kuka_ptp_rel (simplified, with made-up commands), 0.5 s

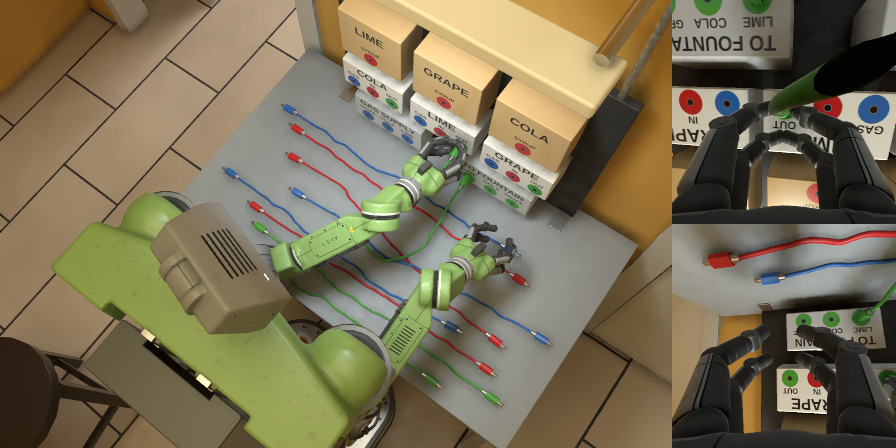R joints 2 -49 65 100 14 -72 -64, 531 -237 132, 82 -12 -56, 14 99 0, 28, tips 19 -22 147, 18 22 146, -18 22 147, -18 -22 147. L joints -36 -18 63 70 -24 -57 -38, 632 -53 210, 96 -10 -25, 11 99 0, 10, tips 18 11 144, 18 -15 146, -18 -5 142, -18 4 142. Torso joints 625. Base. Camera -9 -361 1571, 24 28 -93, 60 -79 -9

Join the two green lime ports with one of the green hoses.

R: PTP_REL {A1 0.00, A2 0.10, A3 0.01, A4 -0.11, A5 0.00, A6 -0.02, A7 0.01}
R: GRIP(27.9)
L: PTP_REL {A1 2.19, A2 1.82, A3 1.94, A4 -2.73, A5 7.05, A6 -1.81, A7 -5.16}
L: GRIP(0.0)
